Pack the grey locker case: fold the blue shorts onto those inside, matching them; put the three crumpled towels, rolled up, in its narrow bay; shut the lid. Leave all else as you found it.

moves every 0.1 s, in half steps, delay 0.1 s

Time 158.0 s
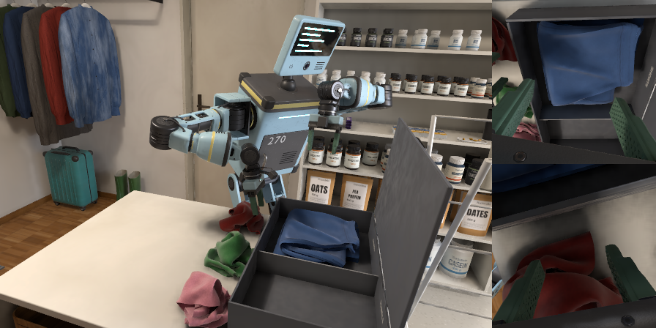C520 R516638516519598493467500406064e429568523 L569583525490597476584495446079e638539582

R502542499
R502544499500498500500e513508489
R500546500e511506490
R502546499499500498500e511508490
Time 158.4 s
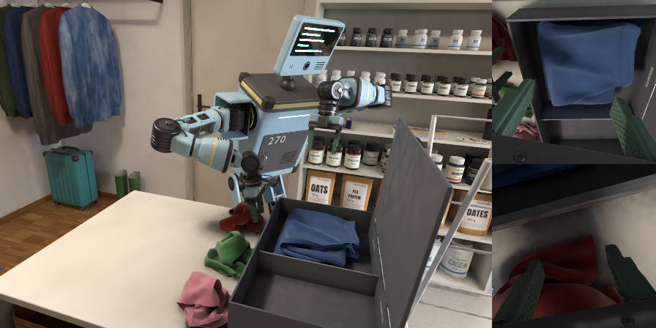C520 R517647516519598493468500405064e432570521 L569583525490597476584495446079e638539581

R503544501
R502536499
R500520500
hold
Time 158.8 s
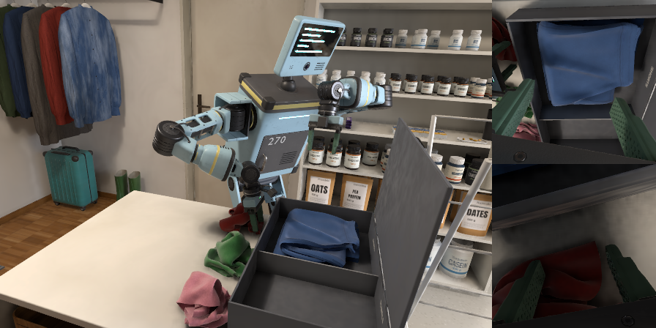C520 R517656515520598493468500405064e434572519 L569583525490597476584495446079e638539581

hold
hold
hold
R501504497
hold
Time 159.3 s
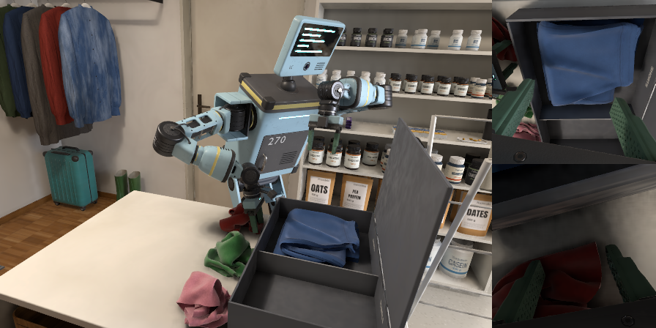C520 R517657515520598493468500405064e434573519 L569583525490597476584495446079e638539581

R500502500
R500502500
R500504500500500500500
R500504500500500500491
R501502504
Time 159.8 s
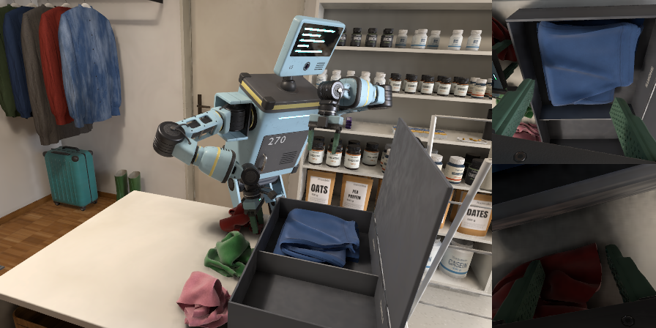C520 R517657515520598494468500405064e434573519 L569583525490597476584495446079e638539581

R502502506500500500487
R504502505
R504502505500500500490
R502504506
